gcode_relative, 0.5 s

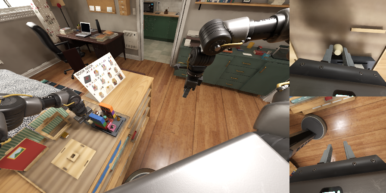R 421 -360 321, 0 0 -100, 76 -65 0, 37. L 601 256 29, 0 0 -100, 64 -77 0, 30. Base. Head -18 48. Camera 125 -25 718, 63 -21 -74, -31 -95 0

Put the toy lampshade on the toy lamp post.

T2 G91 G1 X-2.2 Y-10.3 Z90.6 A0.0 B0.5 C-5.3 S0.4
